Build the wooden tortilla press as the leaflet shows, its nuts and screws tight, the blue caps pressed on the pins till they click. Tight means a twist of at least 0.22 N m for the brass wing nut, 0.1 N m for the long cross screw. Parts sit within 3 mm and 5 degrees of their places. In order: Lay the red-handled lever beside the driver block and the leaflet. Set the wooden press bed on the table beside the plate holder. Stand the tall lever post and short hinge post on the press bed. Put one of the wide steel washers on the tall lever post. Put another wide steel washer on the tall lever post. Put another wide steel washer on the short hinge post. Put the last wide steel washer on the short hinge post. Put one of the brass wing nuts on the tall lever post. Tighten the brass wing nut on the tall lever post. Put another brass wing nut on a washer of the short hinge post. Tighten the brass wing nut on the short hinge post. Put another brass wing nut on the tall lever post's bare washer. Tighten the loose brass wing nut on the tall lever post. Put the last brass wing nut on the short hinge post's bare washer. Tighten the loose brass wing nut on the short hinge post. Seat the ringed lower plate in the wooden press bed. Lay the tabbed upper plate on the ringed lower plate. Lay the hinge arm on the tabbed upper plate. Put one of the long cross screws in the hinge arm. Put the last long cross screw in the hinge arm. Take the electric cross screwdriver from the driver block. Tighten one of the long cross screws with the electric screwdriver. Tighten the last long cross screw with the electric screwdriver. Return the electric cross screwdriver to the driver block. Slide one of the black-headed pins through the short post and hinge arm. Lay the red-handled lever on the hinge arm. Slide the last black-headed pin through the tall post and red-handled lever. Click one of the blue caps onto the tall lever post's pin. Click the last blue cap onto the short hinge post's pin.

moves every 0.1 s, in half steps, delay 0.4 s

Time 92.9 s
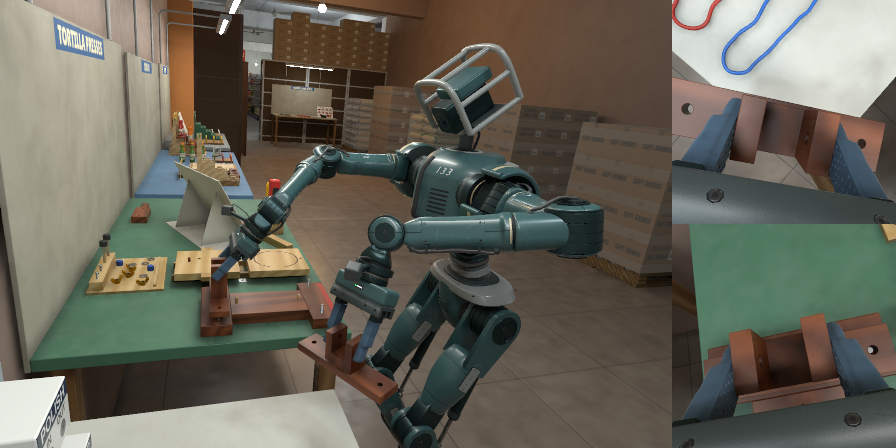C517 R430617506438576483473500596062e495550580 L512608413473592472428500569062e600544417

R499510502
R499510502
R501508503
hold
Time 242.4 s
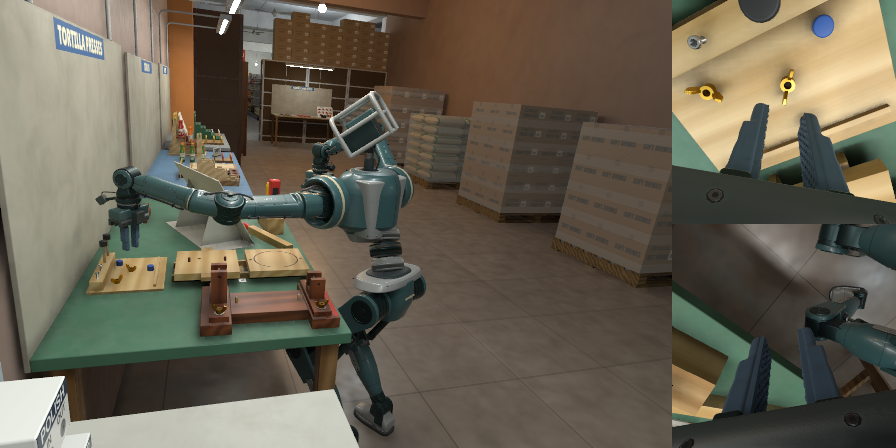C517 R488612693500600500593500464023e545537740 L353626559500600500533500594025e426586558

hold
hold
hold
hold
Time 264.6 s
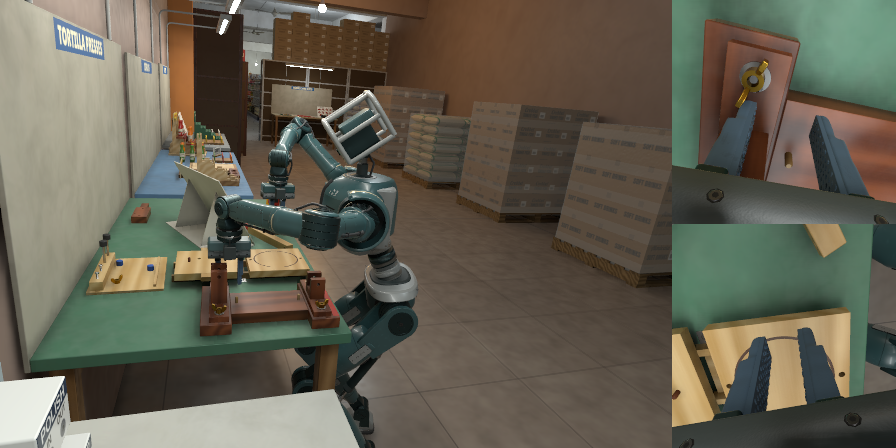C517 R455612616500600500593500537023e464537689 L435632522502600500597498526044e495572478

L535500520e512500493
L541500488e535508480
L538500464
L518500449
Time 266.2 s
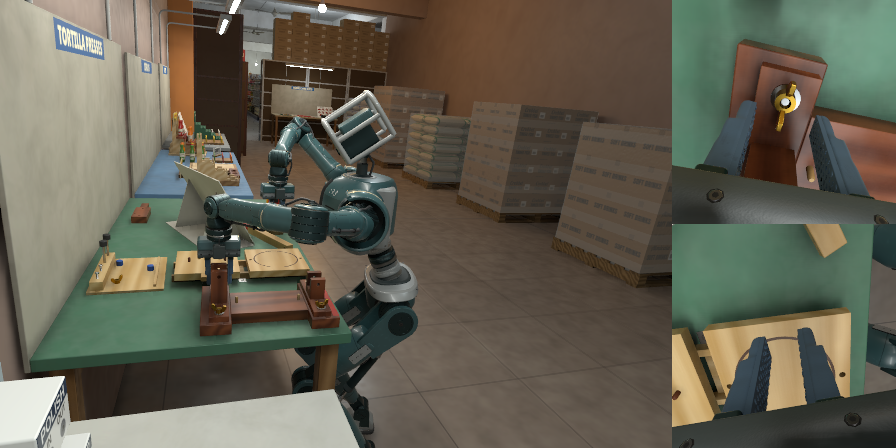C517 R455612616500600500593500537023e464537688 L429632525502600500596498526044e489570482

L500510500500500500460
L498508502500500500460
hold
L500500500
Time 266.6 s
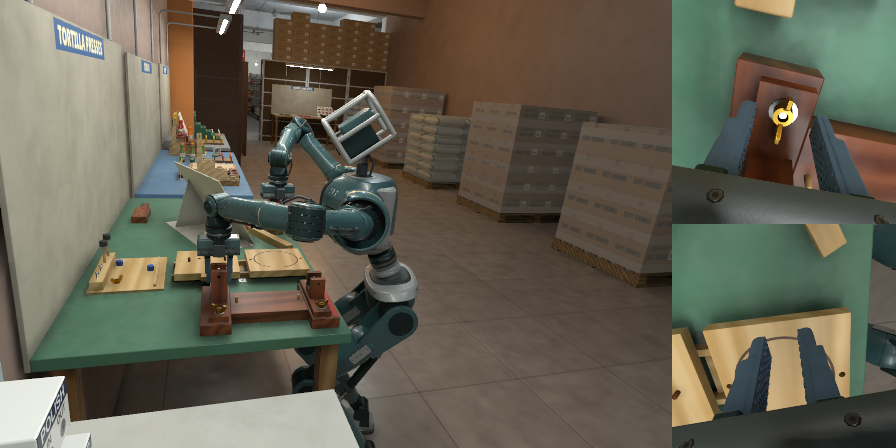C517 R455612616500600500593500537023e464537688 L428632526502600500596498526044e488570482

hold
hold
hold
hold
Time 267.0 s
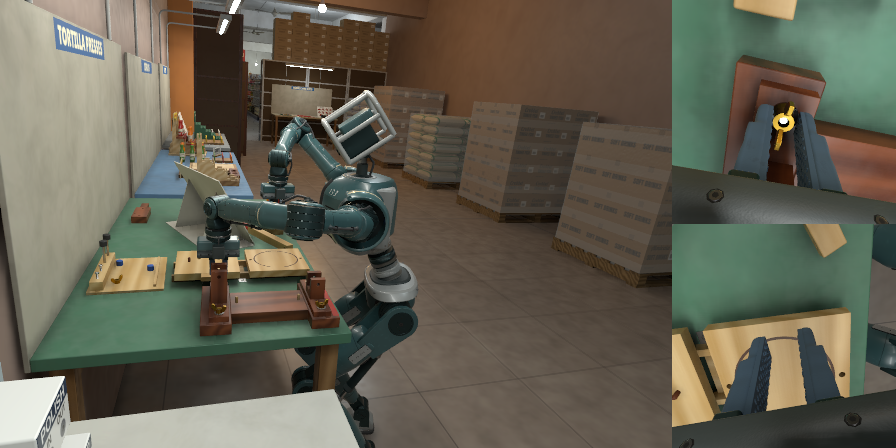C517 R455612616500600500593500537023e464537688 L428634526502600500596498526016e487569483

L502500500500540500500
L502500500500580500500
L502500500502598500500
L502500500502598500500e502502498
L502500500500598500500
L502500500500598502500
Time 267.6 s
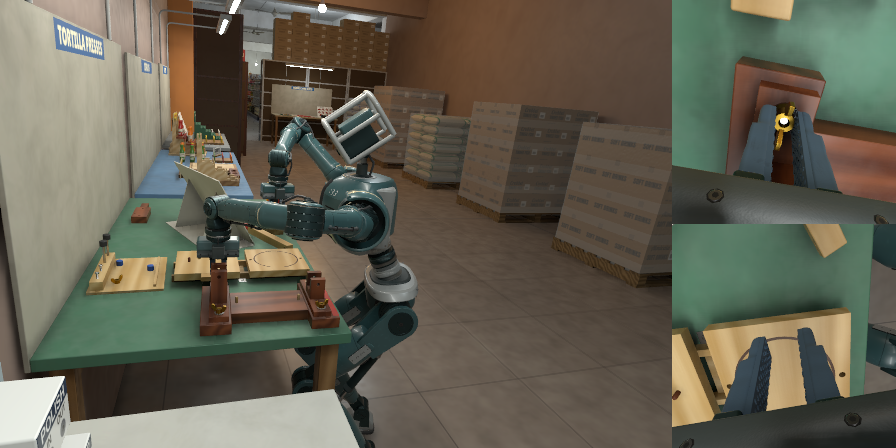C517 R455612616500600500593500537023e464537689 L428634526502600499599498516015e487569483

L502500500502600500500
L502500500502600500500e500502500
L500500498500600500500
L500500498500592500500
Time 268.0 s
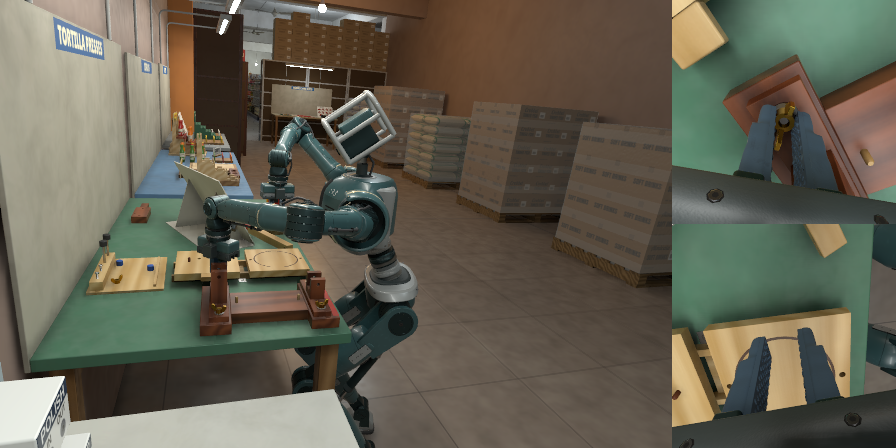C517 R455612616500600500593500537023e464537688 L428634526502600499585498448015e487570482

L500500498500560500500
hold
hold
hold
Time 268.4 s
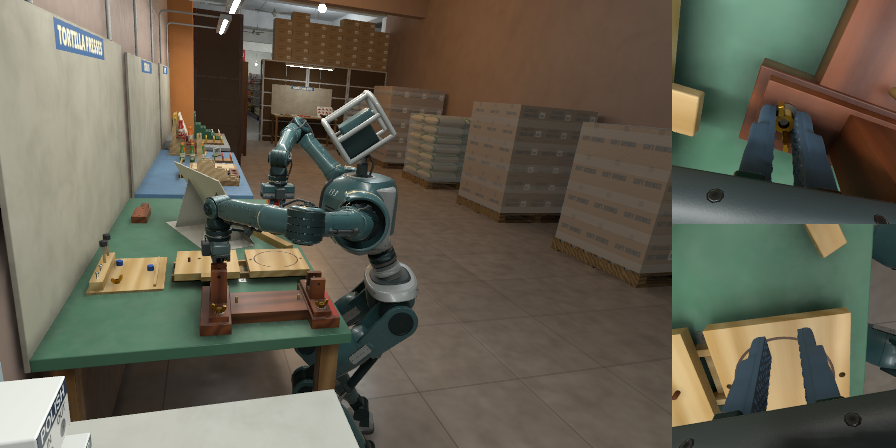C517 R455612616500600500593500537023e464537688 L428634526502600500529500404014e488571482

L500500500500502500510
L500500500500502500509
hold
L500500500
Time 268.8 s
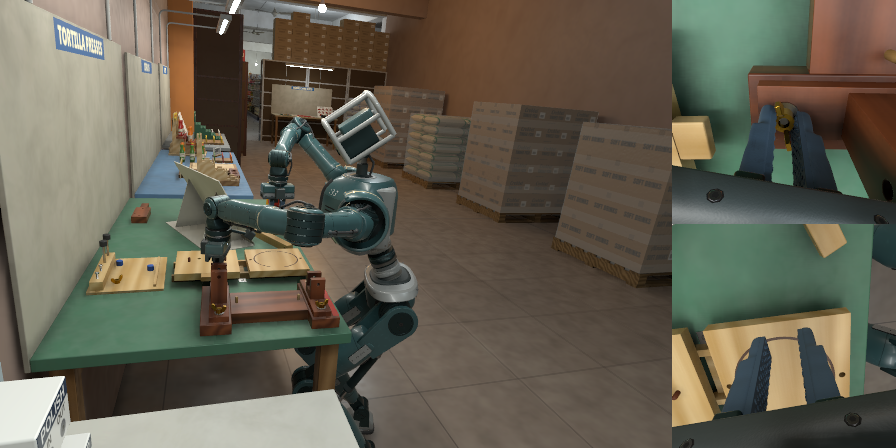C517 R455612616500600500593500537023e464537688 L428634526502600500504500400014e487572482

L500494500
L500484500
L500470500
L500456500
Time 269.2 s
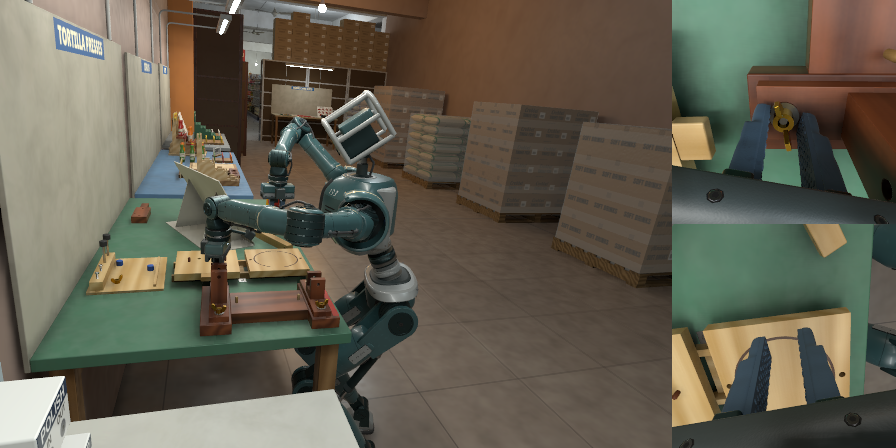C517 R455612616500600500593500537023e464537688 L428634526502600500503500400023e487572482

L500454500e502480504
L500464500
L504472500
L512472501
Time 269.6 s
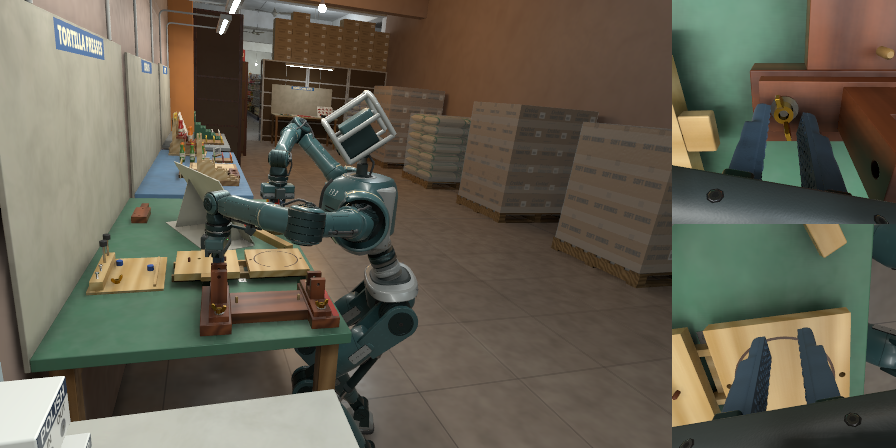C517 R455612616500600500593500537023e464537688 L428629526502600500503500400023e488571482

L526468501
L546466502
L560482503
L564510501
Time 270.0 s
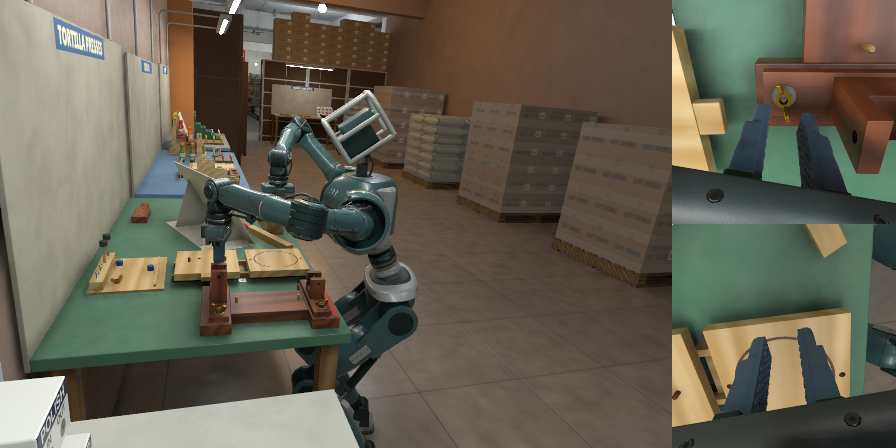C517 R455612616500600500593500537023e464537688 L429621526502600500503500400023e488568482

L552528501
L536532502
L518524501
L506512500
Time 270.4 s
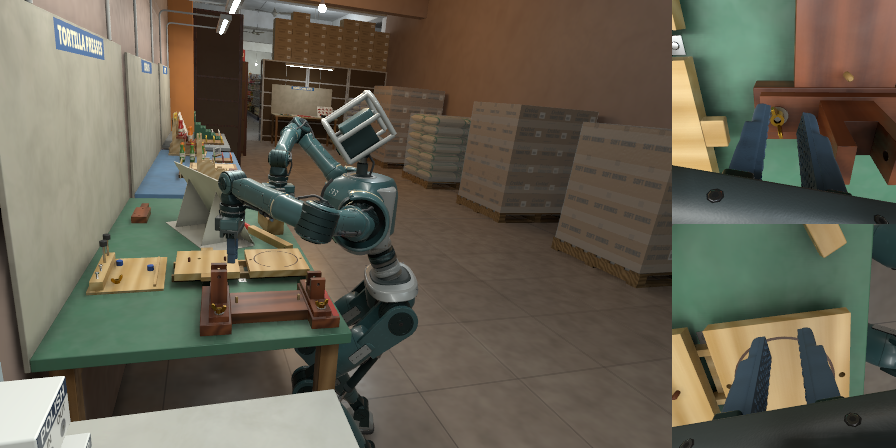C517 R455612616500600500593500537023e464537688 L439616527501600500503500400023e494568479

L502504500
hold
hold
B500500502
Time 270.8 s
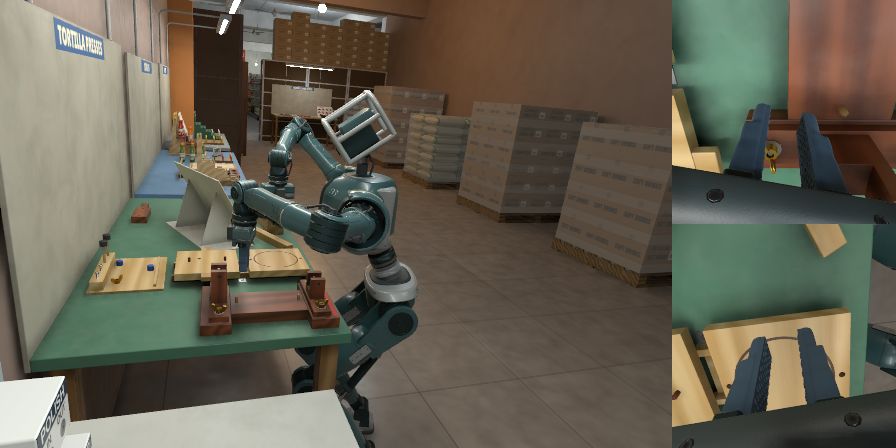C517 R455612616500600500593500537023e464537688 L446622527502600500503500400023e500573476

B499500510
B498500521
B497500532
B496501541
B494501551
B493501559
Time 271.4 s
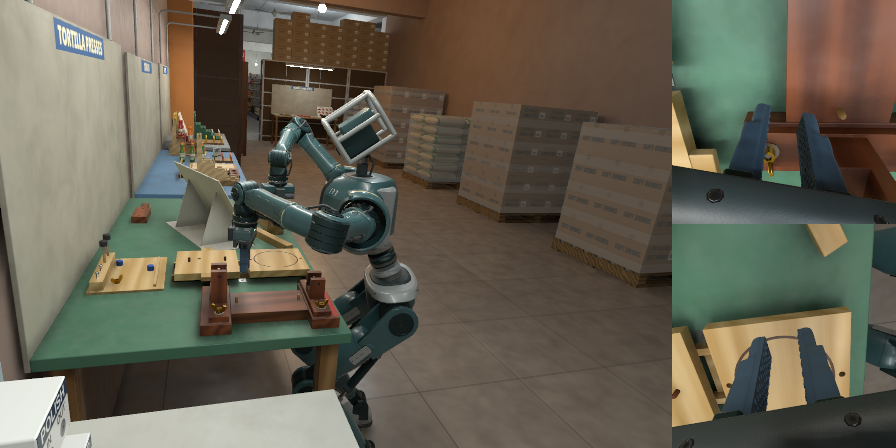C517 R455612615500600500593500538023e463537688 L447622526502600500504500400023e501573476

B493500567
B493500572
B493500575
B492501578
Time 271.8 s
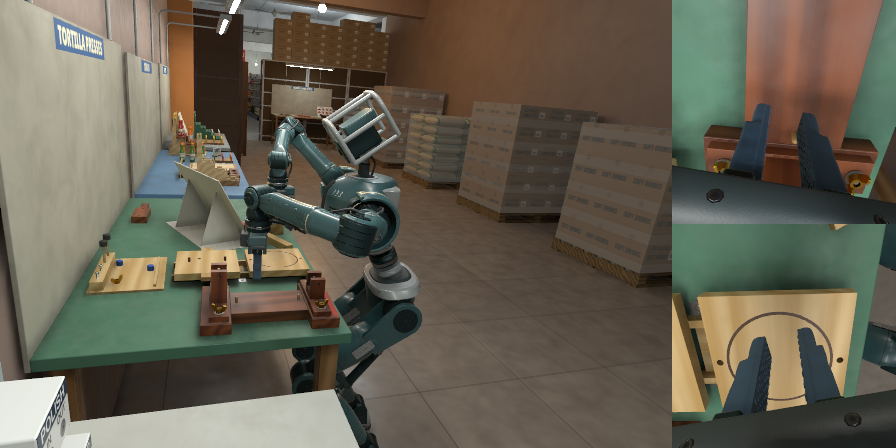C517 R456612605500600500588500548023e456537679 L458622516502600500516500401023e519573473

B492501580
B492500579
B492500578
B492500575
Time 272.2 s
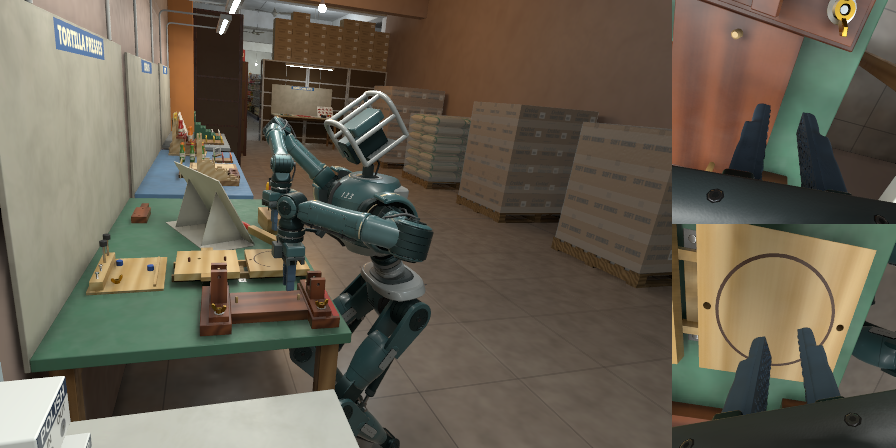C517 R461612589500600500575500566023e446537661 L482622503502600501537500407023e550573473

B492501570
B493501563
B494501556
B496500548
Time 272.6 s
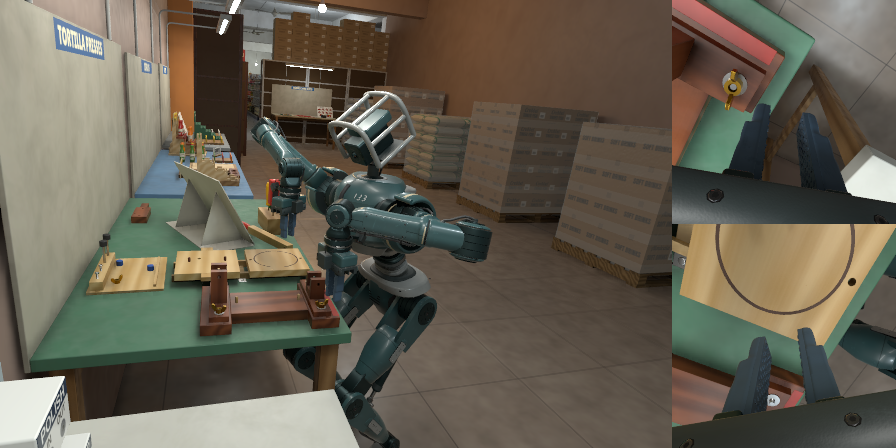C517 R471612573500600500558500582023e439537639 L512622494501600501558500418023e585573481

B497500538
B497500528
B498500517
B499500508
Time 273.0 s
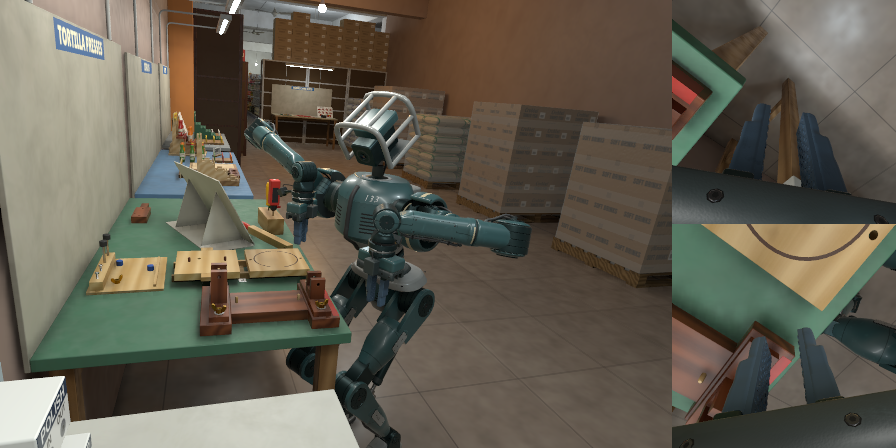C517 R482612562500600500541500591023e437537620 L537622492501600501572500431023e611573494

B499499507
B498498515
B496496527
B494495538
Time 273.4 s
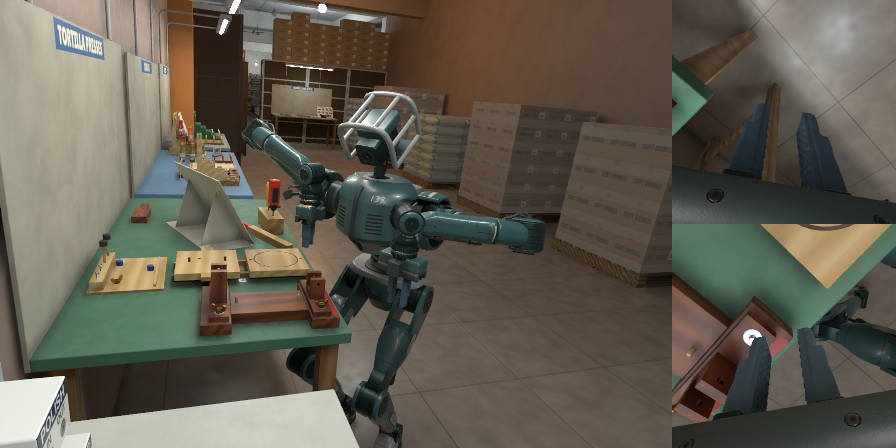C517 R487612557500600500532500595023e438537611 L549622493501600501578500438023e622573501

B493493549
B492491557
B491490565
B490490570
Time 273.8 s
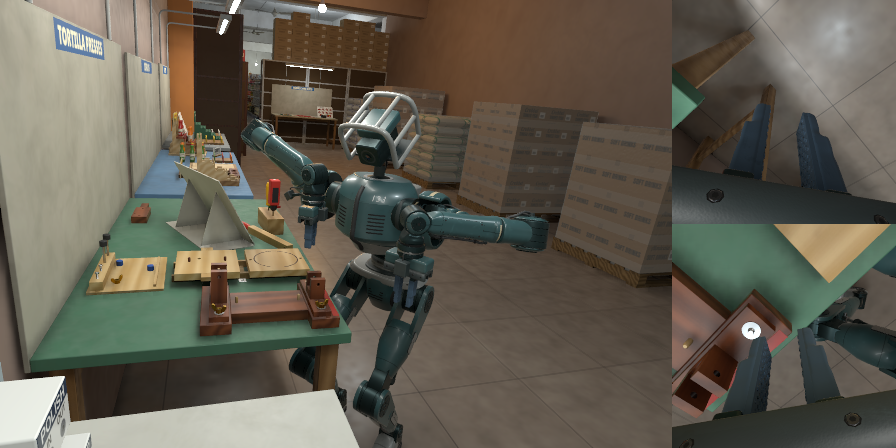C517 R489612556500600500528500596023e438537608 L553622494501600501581500441023e627573506

B490489576
B490488578
B489487580
B489488580
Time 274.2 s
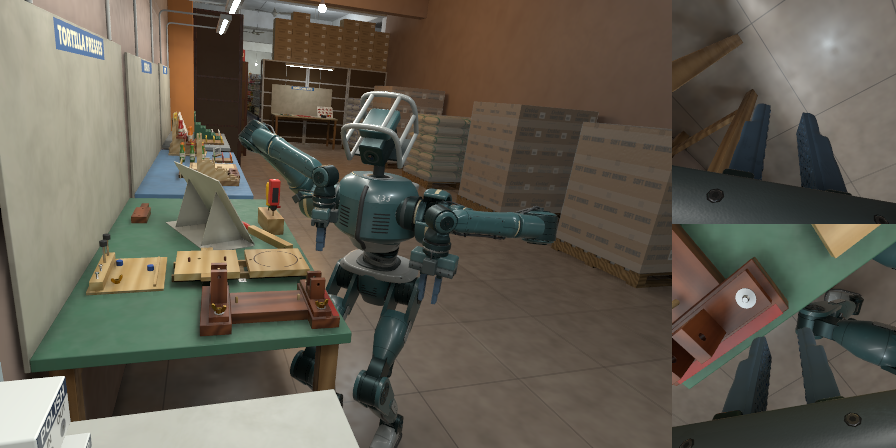C517 R498612552500600500512500599023e439537595 L572622502501600502589500455023e642573525

B489488579
B490489575
B491489571
B491490565
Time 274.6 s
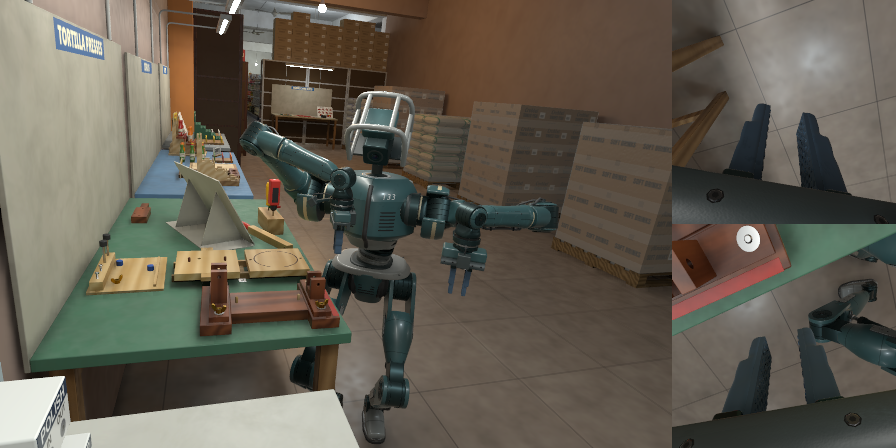C517 R511612550500600500489500599023e444537578 L594622518500600502597500477023e658573557

B492492557
B493493549
B495494539
B496496529
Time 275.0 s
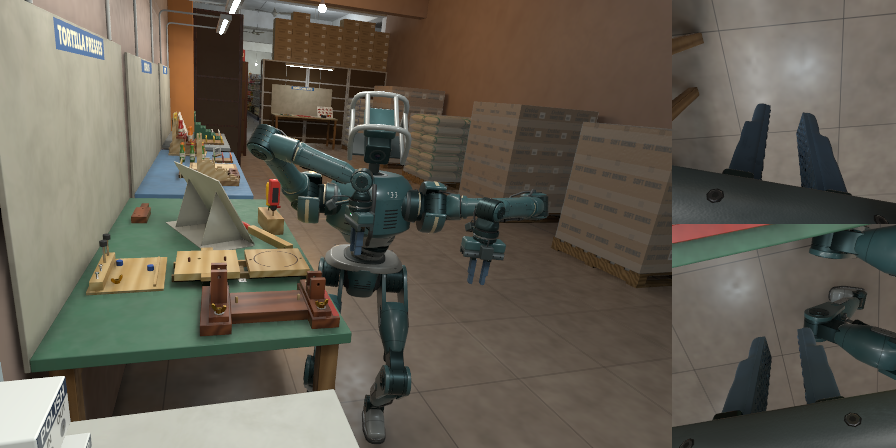C517 R525612550500600500467500594023e452537562 L613622538500600502600500500023e666573590

B497498518
hold
hold
hold
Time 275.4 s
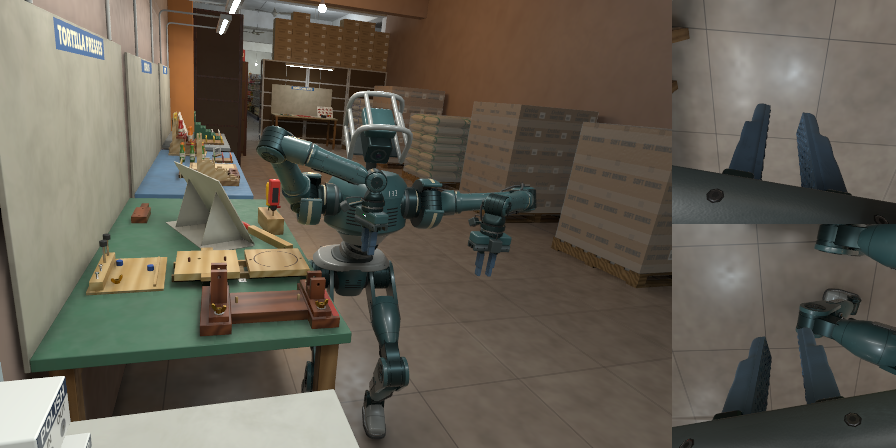C517 R533612552500600500453500588023e460537553 L622622553500600502599500515023e666573613

hold
hold
R500496500 L500496500
R500486500e500486500 L500486500e500486500
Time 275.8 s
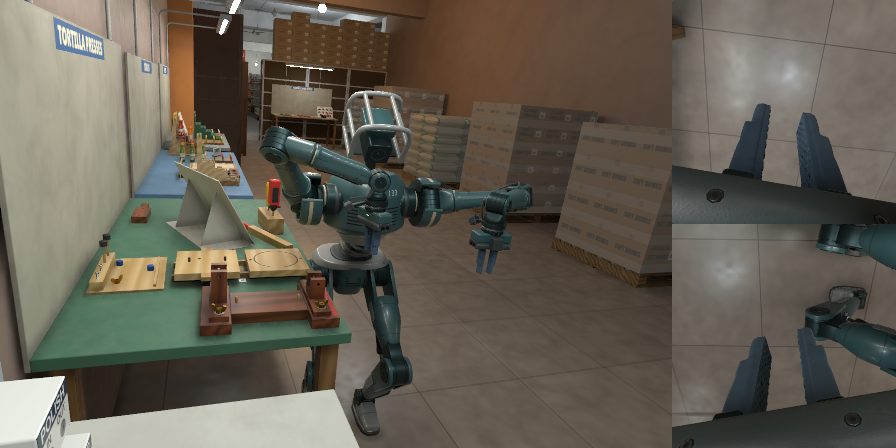C517 R535612553500600500450500587023e462537551 L624622557500600502598500518023e666573618

R500472500e500472500 L500472500e500472500
R500460500e500462500 L500460500e500462500
R500452500e500458502 L500452500e500458500
R500450500e500456502 L500450500e500456500
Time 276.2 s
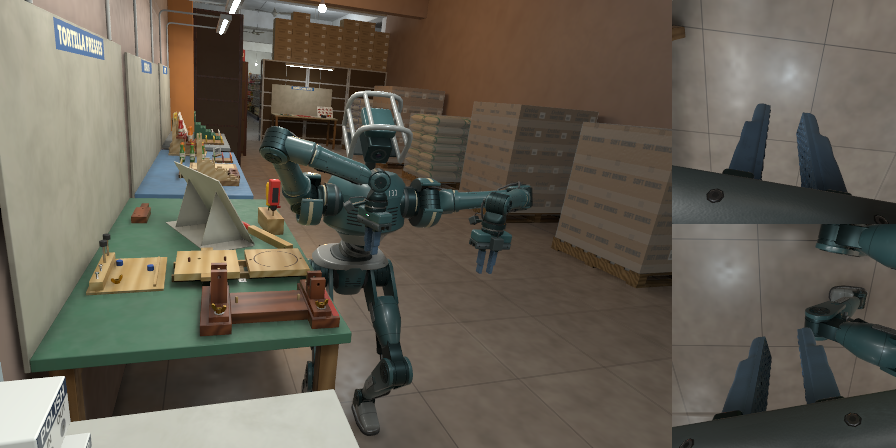C517 R535611553500600500450500587023e462537551 L624622557500600502598500518023e666573618

R500456500e500458500 L500456500e500458500
R500456500e500456500 L500456500e500456500
R500458500e500456500 L500458500e500456500
R500456500e500456500 L500456500e500456500
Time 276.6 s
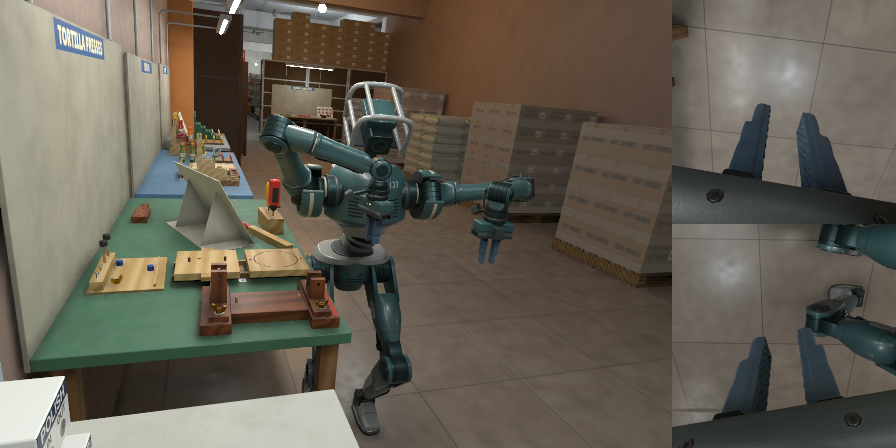C517 R535602553500600500450500587023e461530552 L624612557500600502598500518023e666565618

R500460500e500458500 L500460500e500458500
R500460500e500458500 L500460500e500458500
R500460500e500458500 L500460500e500458500
R500458500e500458500 L500458500e500458500
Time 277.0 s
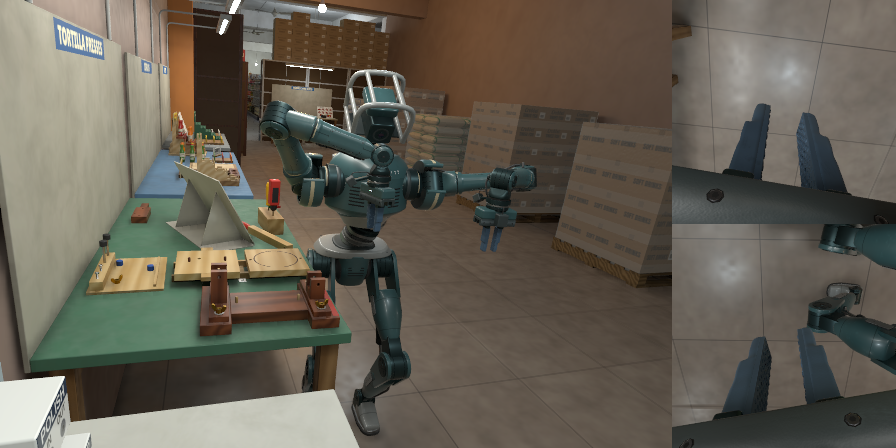C517 R535592553500600500450500587023e461520552 L624603557500600502598500518023e666556618

R500462500e500460498 L500462500e500460500
R500476500e503466496 L500476500e500466500
R500490500 L500490498
L500498500
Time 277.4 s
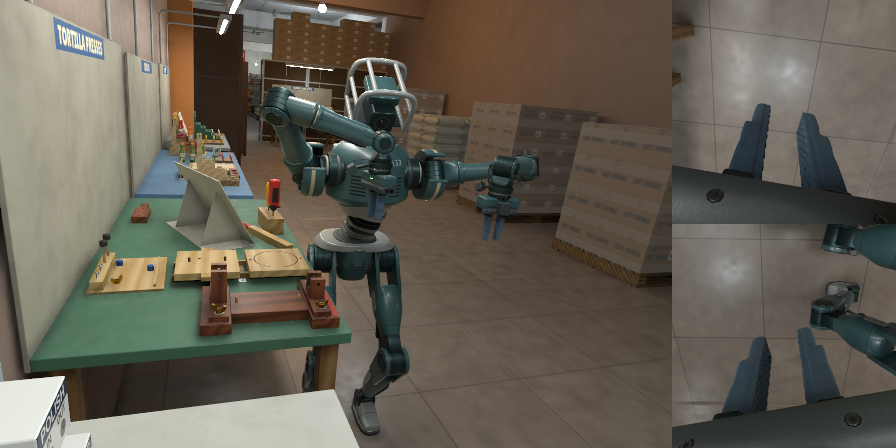C517 R535583553500600500450500587023e461511552 L624594557500600502598500518023e666547618

hold
hold
hold
E499500
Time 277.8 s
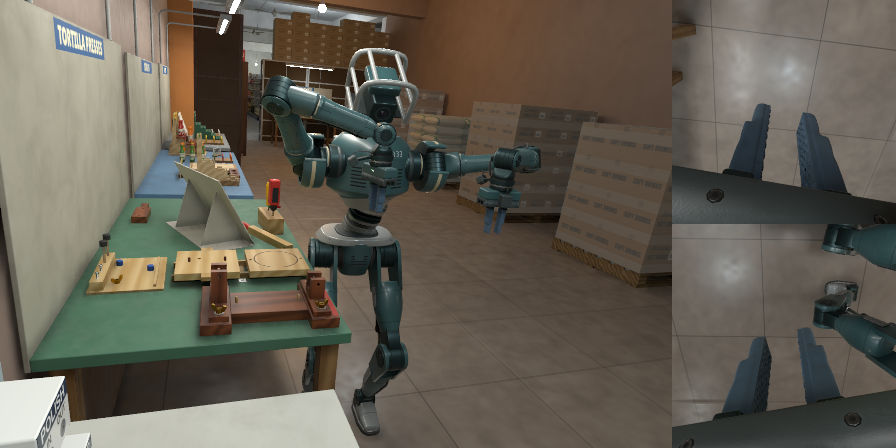C517 R535579553500600500450500587023e462504551 L624590557500600502598500518023e666540618

E485500
E459500
E425500
E393500
E368500
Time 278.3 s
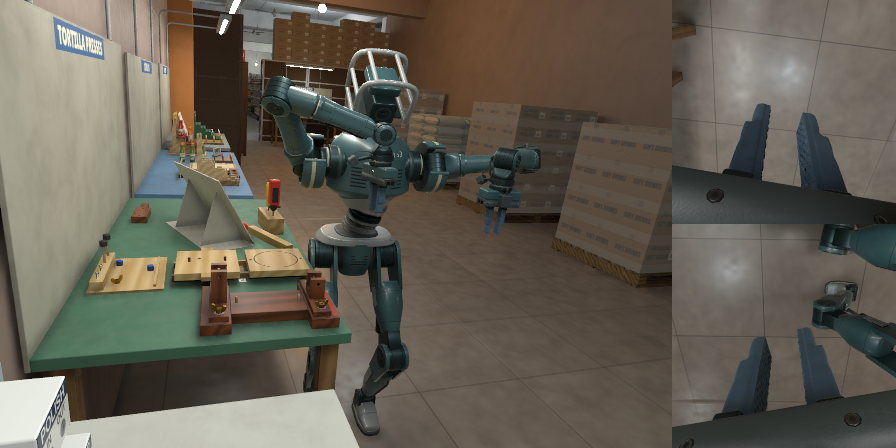C517 R535579553500600500450500587023e462505551 L624590557500600502598500518023e666540618

E353500
E351500
E360500
E381500
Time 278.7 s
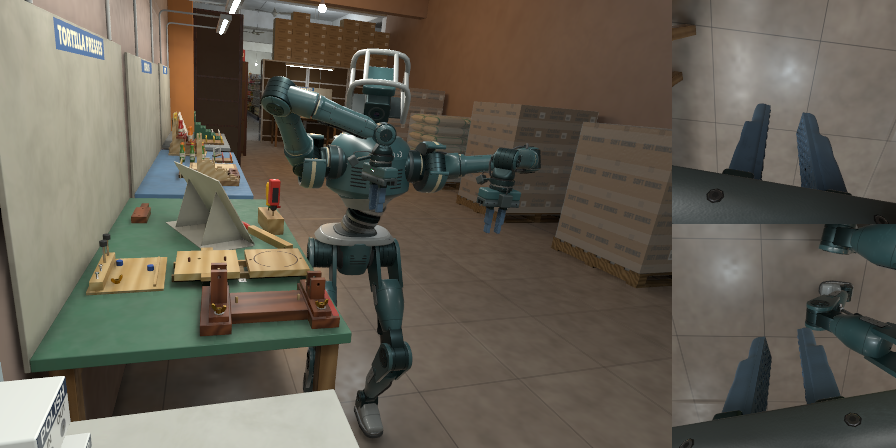C517 R535579553500600500450500587023e462505551 L624589557500600502598500518023e666540618

E411500
E447500
hold
hold
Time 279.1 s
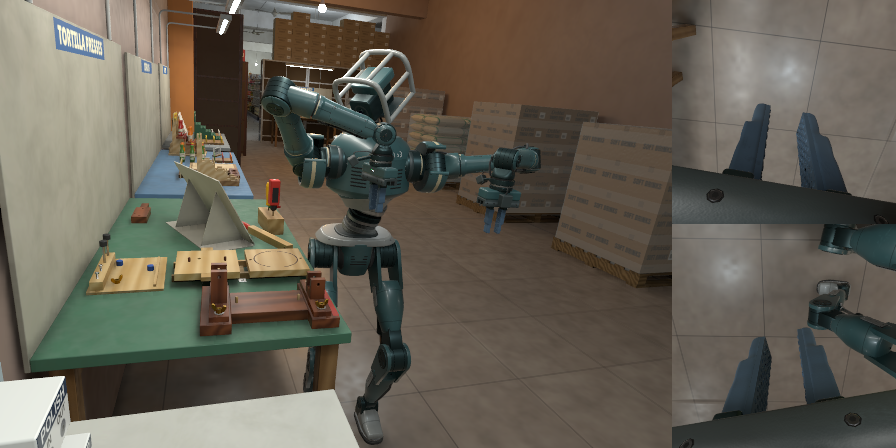C517 R535579553500600500450500587023e462505551 L624589557500600502598500518023e666540618

hold
hold
hold
hold
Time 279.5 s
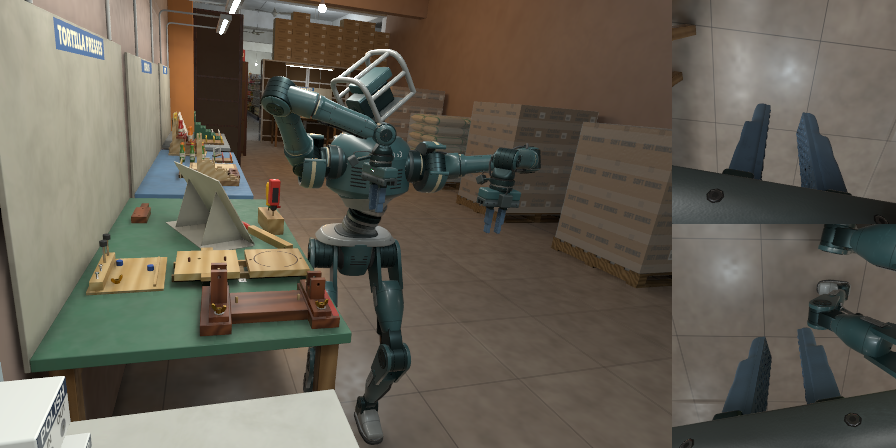C517 R535579553500600500450500587023e462505551 L624589557500600502598500518023e666540618

R485500493500498500503
R467500484
R441500474500494500500
R421500468500492500500
R406502469500492500500
R398502471500492500500
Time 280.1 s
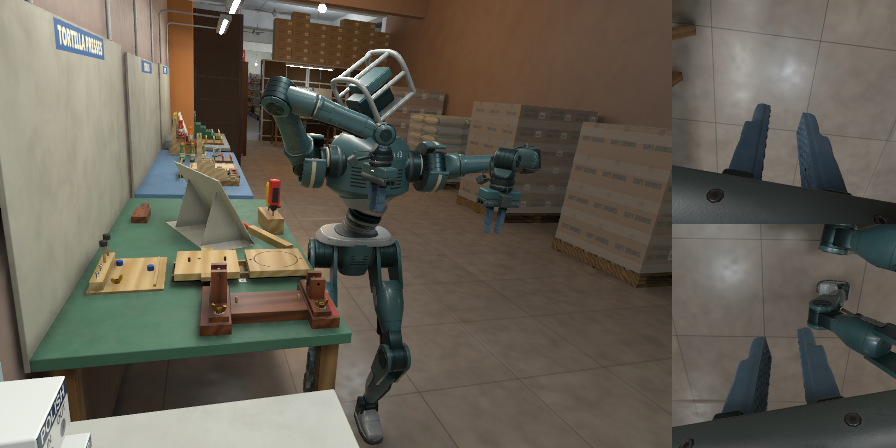C517 R534579552500600500450500586025e460505552 L624590557500600502598500518023e666540618

R395500471499490502500
R394500473499490502500e410548549
R394500473499490502500e416552553
R394500473499490502500e423560553
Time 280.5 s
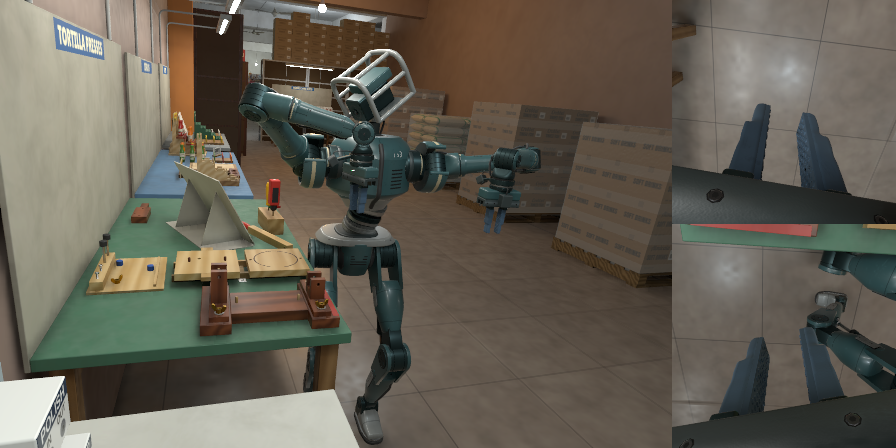C517 R518579546501600500445500584026e444511555 L624589557500600502598500518023e666540618

R390500475501490503500e430564558
R390500480502490501500
R392500488500490500500
R390500494499492502500
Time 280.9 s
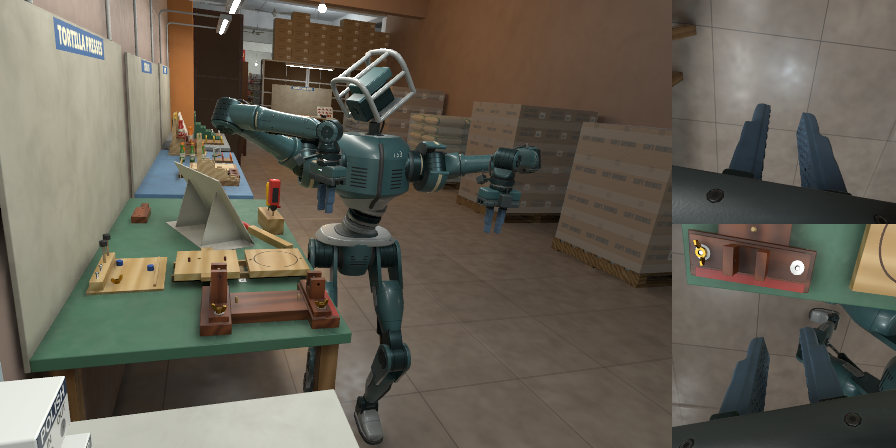C517 R495579540501600500440501580026e423522565 L624589557500600502598500518023e666540618

R388500497499492502500
R391500500499490502500
R409500501499492502500
R426498500501494503500
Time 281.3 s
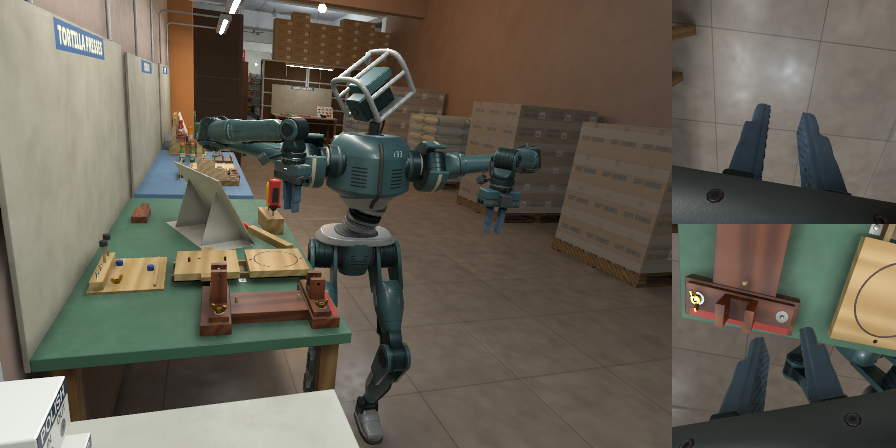C517 R472579536501600500434501575026e409538577 L624590557500600502598500518023e666540618

R435498499501494503500
R439500499e494518527 Le500502500
R442500501499496502500e493506529
R447498502499496502500e494498527
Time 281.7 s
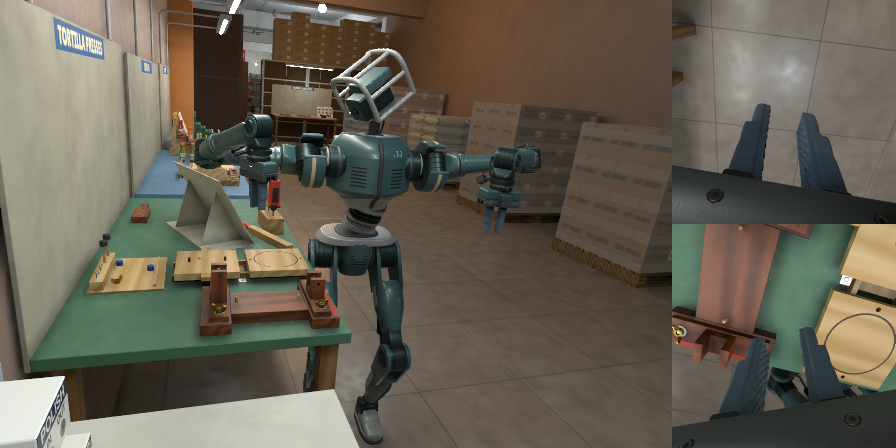C517 R450580536502600500429501571026e403553589 L624589557500600502598500518023e666540618

R451498499499496502500e494498525
R445500501500496500500e495496523
R423500501500494500500e496498528
R402498502499490502500e497498531
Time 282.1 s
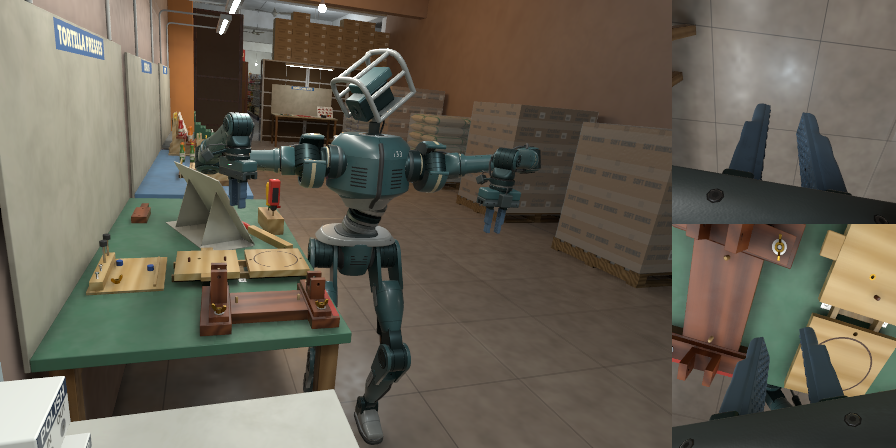C517 R436580536501600500427500568026e402558595 L624589557500600502598500518023e666540618

R390500501499490502500e496494528
R390502501500490500500e497486524
R390502501500490500500e499478516 Le500500500
R392502502499492502500e502476508
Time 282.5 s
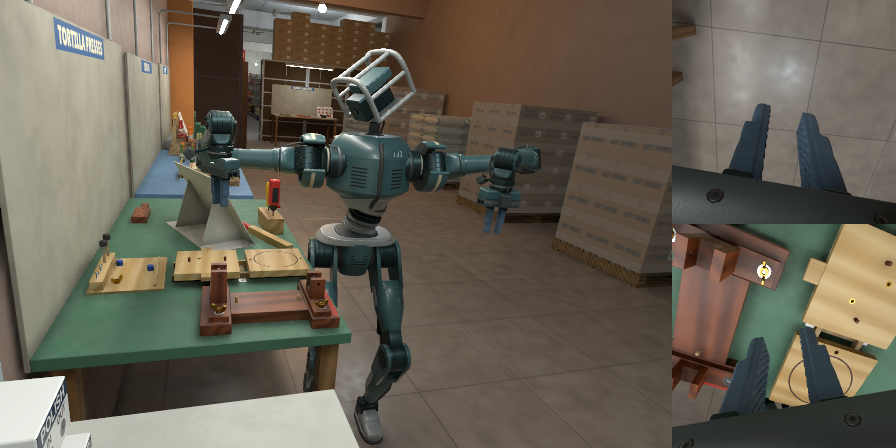C517 R423579536501600500424501565026e402557601 L624590557500600502598500518023e666540618

R393508501499492502500e501476503 Le498498499
R400518501499490502500
R410542500499490502500
R423562498499490502500
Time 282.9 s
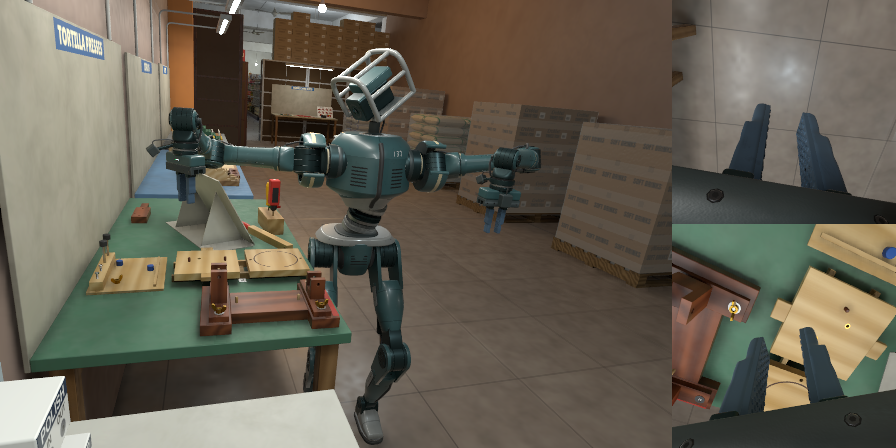C517 R400580537501600500419501559026e401554606 L624589557500600502598500518023e666540618

R432582499499490502500
R438590501499490502500
R441596500499492502500
R442596498500492500500
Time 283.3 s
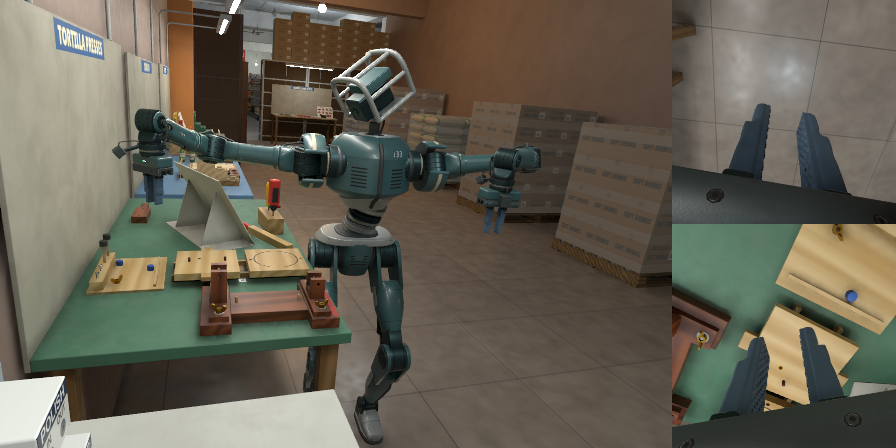C517 R378584537501600500416501553026e401551606 L624589557500600502598500518023e666540618

R443596500500490500500
R446596499499490502500
R455594500499494502500
R468586498499496502500
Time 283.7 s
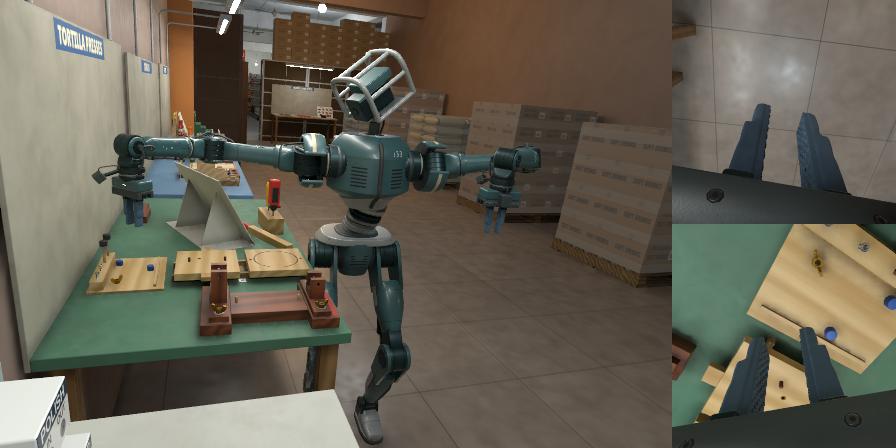C517 R364602538500600500412500547026e401551604 L624589557500600502598500518023e666540618

R482566498
R494544498
R498522499
R501506498
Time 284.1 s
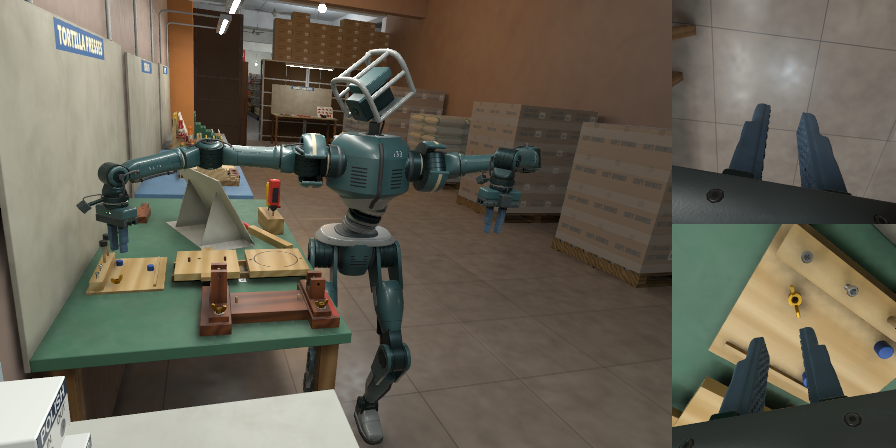C517 R353622539500600501409500542026e403554593 L624589557500600502598500518023e666540618

hold
hold
R500514500498500499500
R501528503
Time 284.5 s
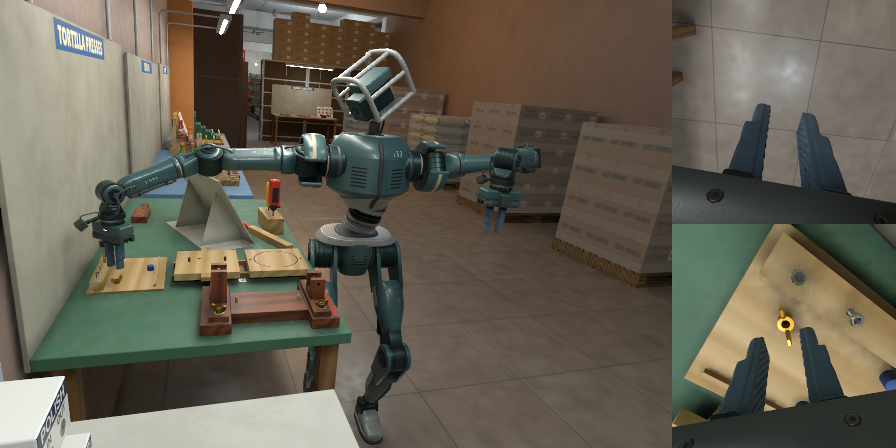C517 R350633539500600500409500541026e404557588 L624589557500600502598500518023e666540618

R500542504
R501550503
R502542501501500498500
R500528500
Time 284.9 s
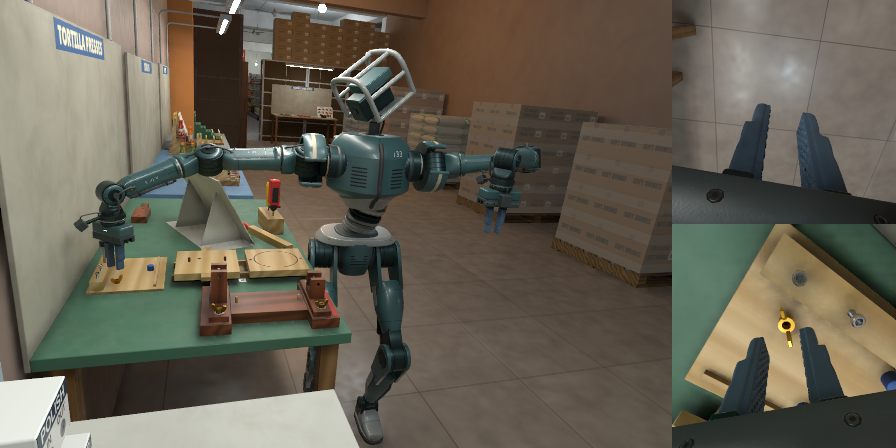C517 R351634539500600500409500541026e404558587 L624589557500600502598500518023e666540618

hold
R500504500
hold
R500500500500500500486
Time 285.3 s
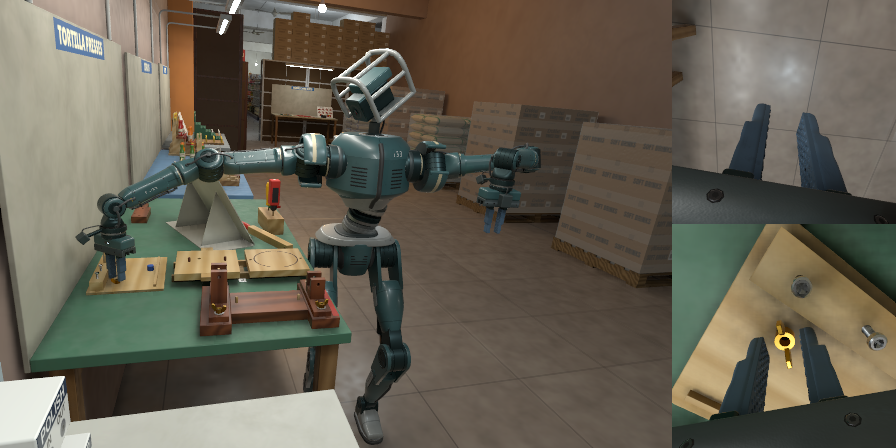C517 R351643539501600500409501541026e406562583 L624589557500600502598500518023e666540618

hold
hold
hold
R500500500500500500495
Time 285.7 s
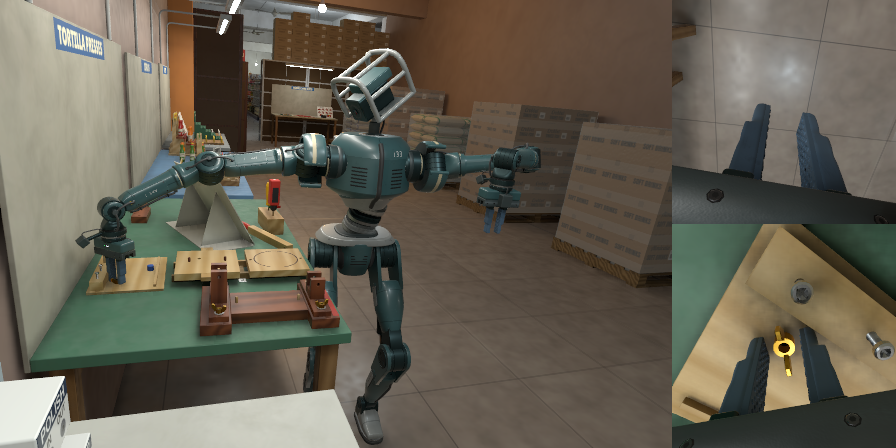C517 R351645539501600500409501541026e406563582 L624589557500600502598500518023e666540618

hold
R500496500
R500490500
R500476500
R499458502
R499452502
